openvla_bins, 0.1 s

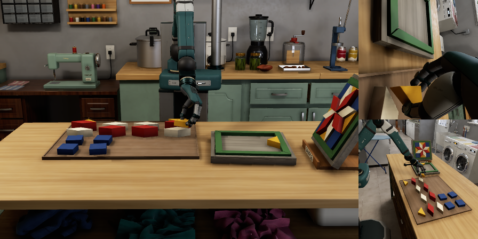R 25 7 1561, -39 92 -1, 57 23 -79, 31, tips 16 24 124, 24 69 125, 6 71 125. Base. Camera 506, -1 -96 -27

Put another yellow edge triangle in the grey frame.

148 131 116 128 121 126 43 128 128 128 128 128 128 128 128 128 128 128 128
